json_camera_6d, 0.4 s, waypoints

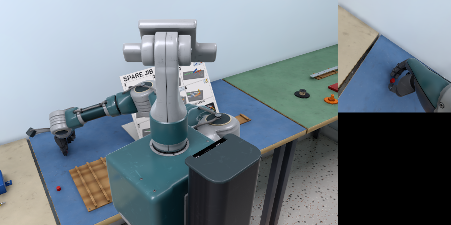R -420 151 1284, 2 84 54, -35 -50 79, 20, tips 15 30 125, 24 64 126, 7 64 125, -10 40 66, -22 39 59. Base. Camera 1615, -2 -85 -53
{"arm": {"position": [-0.420, 0.151, 1.284], "rotation": [-0.936, 0.208, -0.284, -0.351, -0.495, 0.795], "gripper": 0.020, "thumb": [0.015, 0.030, 0.125], "index": [0.024, 0.064, 0.126], "middle": [0.007, 0.064, 0.125], "ring": [-0.010, 0.040, 0.066], "little": [-0.022, 0.039, 0.059]}, "base": [0.000, 0.000, 0.000]}

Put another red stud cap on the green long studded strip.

{"arm": {"position": [-0.420, 0.151, 1.284], "rotation": [-0.936, 0.207, -0.284, -0.351, -0.498, 0.793], "gripper": 0.011, "thumb": [0.015, 0.036, 0.125], "index": [0.024, 0.058, 0.126], "middle": [0.007, 0.059, 0.125], "ring": [-0.010, 0.040, 0.066], "little": [-0.022, 0.039, 0.059]}, "base": [0.000, -0.001, 0.000]}
